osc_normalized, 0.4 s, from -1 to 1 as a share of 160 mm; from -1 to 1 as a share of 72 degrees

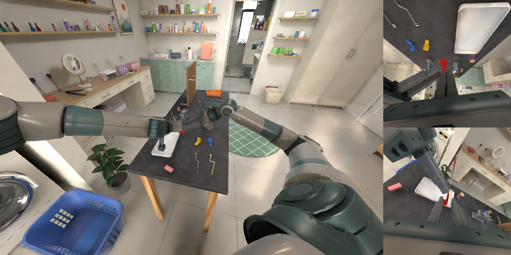R 638 -325 146, 63 51 -58, 76 -54 36, 26. L 646 -282 156, 56 -60 -57, 63 76 -18, 2. Camera 129 -49 579, 67 -42 -61, -53 -85 0

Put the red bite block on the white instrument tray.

[0.033, 0.026, -0.029, 0.001, 0.001, 0.001, 0.67, 0.000, 0.000, 0.000, 0.000, 0.000, 0.000, 1.00]
